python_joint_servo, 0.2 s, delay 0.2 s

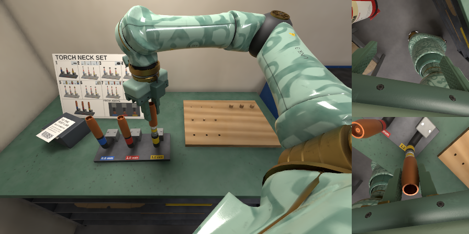R joints 117 48 -95 115 140 -112 89, 444 -201 223, 0 0 -100, 25 -97 0, 27. L joints 145 65 -110 122 158 -121 98, 383 290 298, 0 0 -100, 0 -100 0, 110. Torso joints 272. Base. Head -40 44. Camera 157 -53 511, 55 -46 -69, -64 -77 0
right.servo_j([2.045, 0.841, -1.661, 2.013, 2.444, -1.958, 1.552])
right.gripper.move(0.027)
left.servo_j([2.525, 1.130, -1.913, 2.138, 2.761, -2.115, 1.712])
left.gripper.move(0.110)
torso.move(0.272)
base.move(0.000, 0.000, 0.000)
head.move(-0.698, 0.766)

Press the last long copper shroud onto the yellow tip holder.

right.servo_j([2.040, 0.839, -1.661, 2.014, 2.437, -1.953, 1.552])
right.gripper.move(0.000)
